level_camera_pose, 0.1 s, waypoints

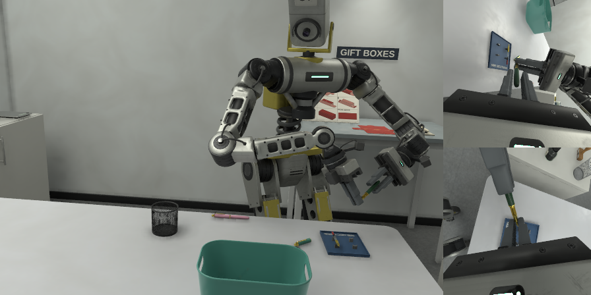R 403 412 1051, 51 84 -17, 31 -37 -88, 7. L 462 378 1086, -74 50 -46, -62 -77 16, 18. Base. Camera 528, 1 25 97, 100 -3 0
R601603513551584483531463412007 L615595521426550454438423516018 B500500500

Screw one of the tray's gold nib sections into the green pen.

R601603513551584483531463412000 L615595521427550454438423514018
